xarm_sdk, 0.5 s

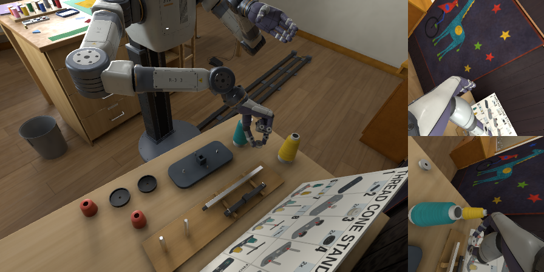R 677 -203 108, 49 -31 -82, 53 85 0, 10, tips 15 28 124, 16 61 125, 6 45 63, -10 42 56, -22 42 51. L 544 23 348, 62 -78 -2, -76 -61 22, 96, tips 15 12 123, 21 -106 124, 4 -106 125, -13 -107 122, -28 -104 102. Base. Camera 837 -660 601, -44 53 -73, 76 65 2
right.set_servo_cartesian([677.4, -203.0, 107.6, -179.9, 35.2, 148.0])
right.set_gripper_position(90)
right.move_thumb(15.0, 27.7, 124.3)
right.move_index(15.9, 61.1, 125.1)
right.move_middle(6.2, 44.6, 62.6)
right.move_ring(-9.9, 42.0, 56.0)
right.move_little(-21.8, 41.6, 50.7)
left.set_servo_cartesian([544.2, 22.9, 348.3, 95.5, -77.1, 33.1])
left.set_gripper_position(850)
left.move_thumb(15.0, 12.0, 123.1)
left.move_index(21.1, -105.6, 124.2)
left.move_middle(4.0, -106.2, 125.3)
left.move_ring(-12.6, -106.9, 121.5)
left.move_little(-28.2, -104.4, 102.2)
base.move(0.0, 0.0, 0.0)

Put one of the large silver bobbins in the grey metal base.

right.set_servo_cartesian([625.5, -305.1, 84.9, -180.1, 35.3, 156.0])
right.set_gripper_position(0)
right.move_thumb(15.8, 37.1, 122.2)
right.move_index(17.0, 52.1, 123.0)
right.move_middle(6.2, 45.0, 62.4)
right.move_ring(-10.5, 42.9, 55.7)
right.move_little(-21.4, 41.5, 50.7)
left.set_servo_cartesian([543.9, 22.8, 348.3, 95.5, -77.1, 33.1])
base.move(0.0, 0.3, 0.0)
